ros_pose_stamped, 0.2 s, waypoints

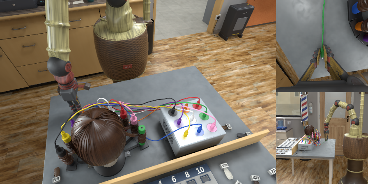R 492 -306 22, 0 -3 -100, 99 -16 0, 12. Base. Camera 1037 -115 674, -66 14 -74, 23 97 -2
pose: {position: {x: 0.4923, y: -0.3065, z: 0.0216}, orientation: {x: 0.761, y: 0.648, z: -0.010, w: 0.010}}
gripper: {position: 0.0120}
base: {forward: 0.0000, left: 0.0000, turn_left: 0.000}

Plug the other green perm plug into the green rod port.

pose: {position: {x: 0.4907, y: -0.3063, z: 0.0419}, orientation: {x: 0.759, y: 0.651, z: -0.007, w: 0.009}}
gripper: {position: 0.0001}
base: {forward: 0.0000, left: 0.0001, turn_left: 0.001}
